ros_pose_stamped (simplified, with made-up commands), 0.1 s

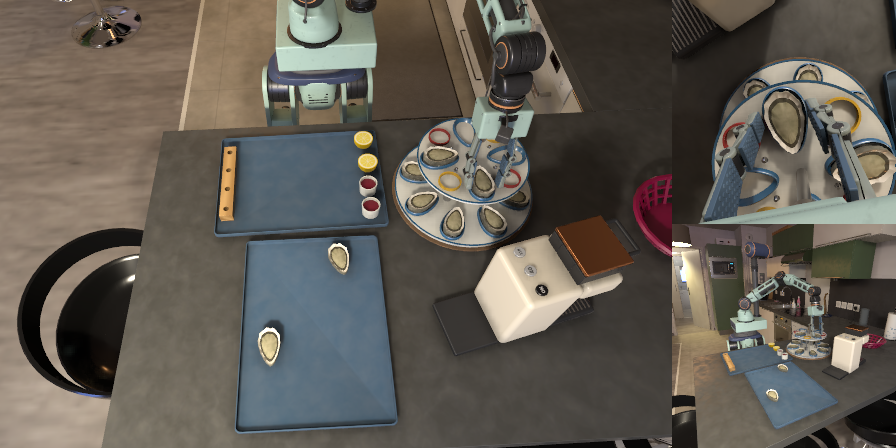R 552 354 164, 21 0 -98, 0 -100 0, 56. Base. Camera 1168 11 973, -54 2 -84, 5 100 -1
pose: {position: {x: 0.5515, y: 0.3543, z: 0.1636}, orientation: {x: 0.995, y: 0.001, z: 0.104, w: 0.002}}
gripper: {position: 0.0557}
base: {forward: 0.0000, left: 0.0000, turn_left: 0.000}

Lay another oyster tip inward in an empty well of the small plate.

pose: {position: {x: 0.5533, y: 0.3492, z: 0.1886}, orientation: {x: 0.995, y: 0.001, z: 0.100, w: 0.002}}
gripper: {position: 0.0597}
base: {forward: 0.0001, left: 0.0000, turn_left: 0.000}
